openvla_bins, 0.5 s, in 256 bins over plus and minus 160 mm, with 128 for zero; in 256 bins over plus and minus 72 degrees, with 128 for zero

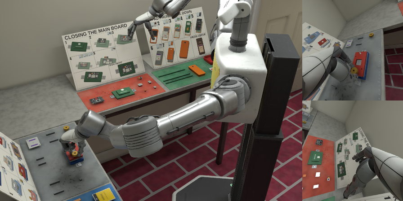R -50 -337 1945, -1 81 58, -100 -6 7, 104, tips 9 -10 133, 25 112 135, 7 113 135, -11 113 131. L -314 216 1496, 0 82 57, 93 21 -30, 10, tips 16 -32 134, 17 -70 135, 7 -47 70, -11 -45 62. Base. Camera 1096, 1 -81 -58

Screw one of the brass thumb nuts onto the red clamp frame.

128 128 129 128 128 128 255 128 128 128 128 128 128 128 128 128 128 128 128 128 128 127 129 42 68 30 128 131 129 128 124 129 128 128 128 128 128 128 128 128 128
